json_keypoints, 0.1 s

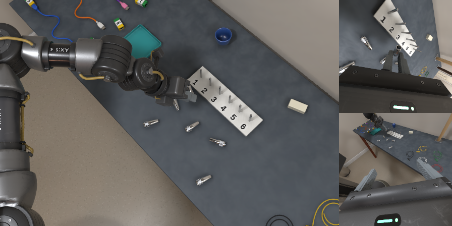R 497 -35 323, -4 86 -50, 100 8 5, 110. L 369 640 100, 53 7 -84, 83 -22 51, 15. Camera 444 253 1038, -13 34 -93, 99 5 -12
{"right": {"points": [502.3, -138.7, 383.4, 432.5, -40.1, 319.9, 562.0, -30.1, 326.2]}, "left": {"points": [305.0, 632.1, 201.1, 383.6, 636.4, 108.9, 354.6, 644.0, 91.1]}}

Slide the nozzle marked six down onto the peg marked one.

{"right": {"points": [502.2, -139.0, 383.4, 432.4, -40.4, 320.0, 561.9, -30.4, 326.2]}, "left": {"points": [310.0, 640.6, 199.0, 386.5, 659.0, 107.3, 362.5, 668.3, 93.8]}}
